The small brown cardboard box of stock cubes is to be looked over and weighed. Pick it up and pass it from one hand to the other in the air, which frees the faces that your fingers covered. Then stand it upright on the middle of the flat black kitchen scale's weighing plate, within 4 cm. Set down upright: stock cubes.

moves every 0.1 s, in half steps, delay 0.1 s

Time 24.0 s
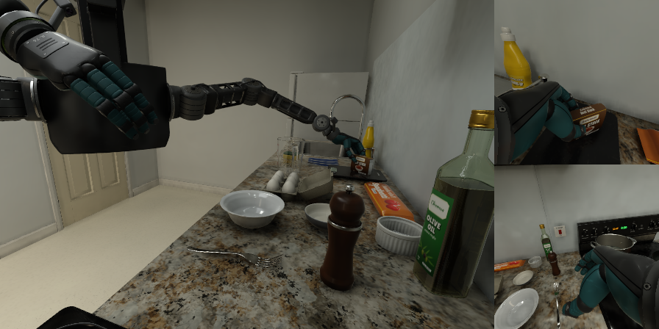C514 R458506337547579540569495428070t515504625i521589626m504589625r487590622e332498324 L620555491523580444405505469021t516471624i521434625m504436625r488438622e502487528

Lt499512500i500489500m500488500r500490500
Lt500510500i500492500r500490500
Li500496500m500494500r500492500
Lt500502500
Lr500498500
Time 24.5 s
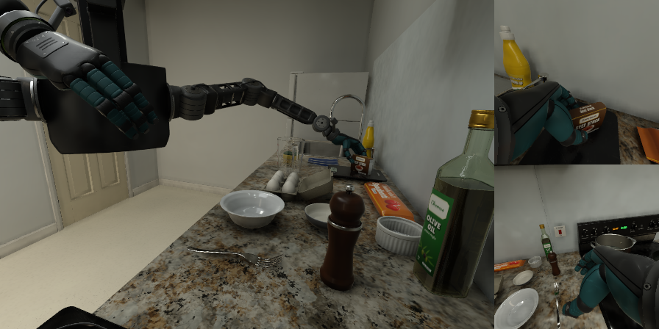C514 R458506337547579540569495428070t515504625i521589626m504589625r487590622e332497324 L619556491522580444405505469043t515482624i521424625m504424625r488425622e502487528

Lt500504500i500496500m500496500r500495500
L498494504t500516500i500484500m500484500r500485500
L495486511t500517500i500483500m500483500r500484500
L492474520r500488500
L489462525
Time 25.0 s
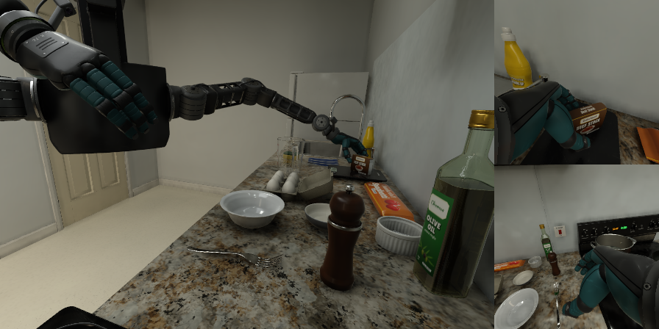C514 R458506337547579540569495428070t515504625i521589626m504589625r487590622e332497324 L619555492522580444405505469071t515496624i521410625m504410625r488410622e501487529

L482446530
L478436531
L470426526e458464520
L463418524e451454518
L460416519
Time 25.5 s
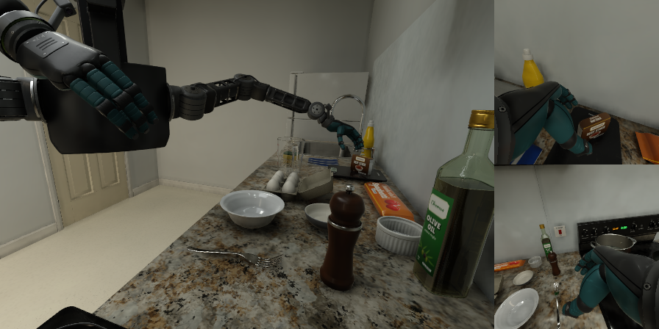C514 R458506337547579540570495428070t515504625i521589626m504589625r487590622e332497324 L614540499523580444405505469079t515501624i521406625m504406625r488406622e493481534

R500500500 L463424514
L473442510
L483462507
L491480504
hold
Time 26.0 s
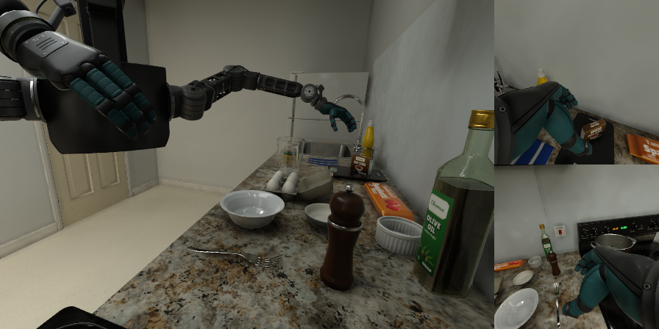C514 R458506337547579540569495428070t515504625i521589626m504589625r487590622e332497324 L605522503523580444405505469079t515501624i521406625m504406625r488405622e482472537

hold
hold
hold
hold
hold
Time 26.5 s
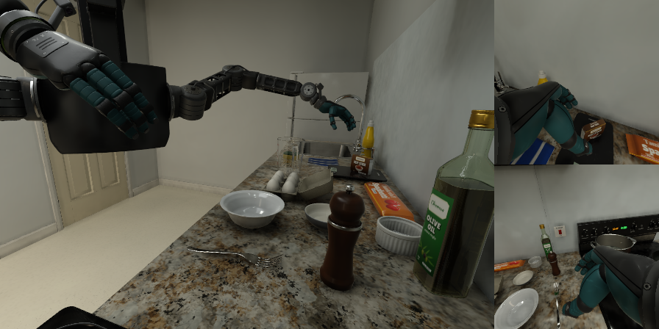C514 R458506337547579540569495428070t515504625i521589626m504589625r487590622e332497324 L605522503522580444405505469079t515501624i521406625m504406625r488405622e482472537

hold
hold
hold
hold
hold
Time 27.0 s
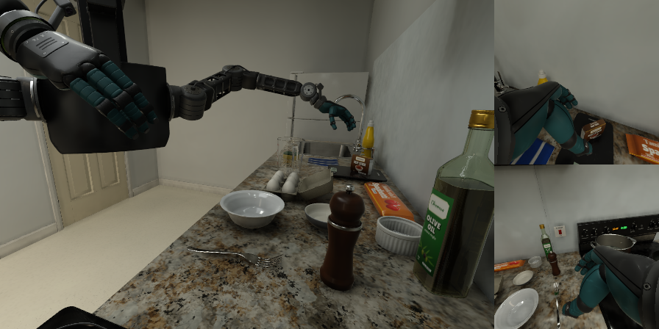C514 R458506337547579540570495428070t515504625i521589626m504589625r487590622e332497324 L605522503522580444405505469079t515501624i521406625m504406625r488405622e482472537

done
